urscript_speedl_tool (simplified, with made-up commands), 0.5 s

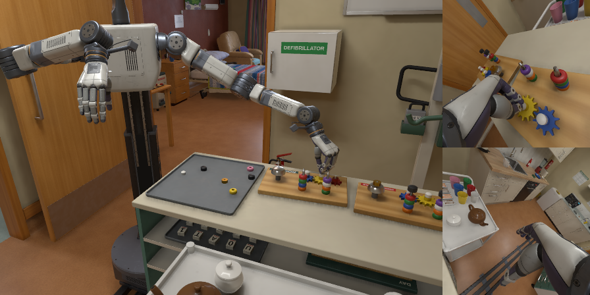R -334 252 876, 0 100 0, 12 0 -99, 96, tips 15 -12 123, 21 106 124, 4 106 125, -13 107 122, -28 104 102. L 382 568 1108, 0 100 0, -58 0 82, 0, tips 15 -40 125, 23 -48 125, 6 -46 124, -10 -41 62, -22 -39 57. Base. Camera 640, -1 39 92, 100 2 0

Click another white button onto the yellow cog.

right: speedl(in_tool([0.000, 0.000, 0.000, 0.00, 0.00, 0.00]), a=5)
right: rq_move(0)
right: set_thumb([0.000, 0.000, 0.000])
right: set_index([0.000, 0.000, 0.000])
right: set_middle([0.000, 0.000, 0.000])
right: set_ring([0.000, 0.000, 0.000])
right: set_little([0.000, 0.000, 0.000])
left: speedl(in_tool([0.000, 0.001, -0.019, 0.00, 0.00, 0.00]), a=5)
left: rq_move(255)
left: set_thumb([0.000, -0.001, -0.001])
left: set_index([0.000, -0.002, -0.001])
left: set_middle([0.001, -0.003, -0.001])
left: set_ring([0.000, 0.000, 0.002])
left: set_little([0.000, 0.000, 0.000])
set_base([0.000, 0.000, 0.000])
